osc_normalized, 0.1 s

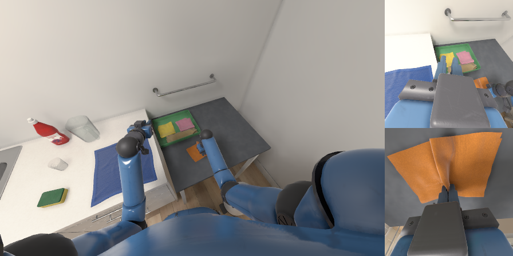R 505 -166 795, 0 0 -100, 30 -95 0, 6. L 561 141 1127, 88 -13 -47, -14 -99 0, 16. Base. Head -10 52. Camera 104 -13 1631, 60 -11 -79, -17 -98 0

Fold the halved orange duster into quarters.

[0.000, -0.001, 0.011, 0.000, 0.000, 0.000, 0.89, 0.000, 0.000, 0.000, 0.000, 0.000, 0.000, 0.66, 0.000, 0.000, 0.000, 0.000, 0.000]
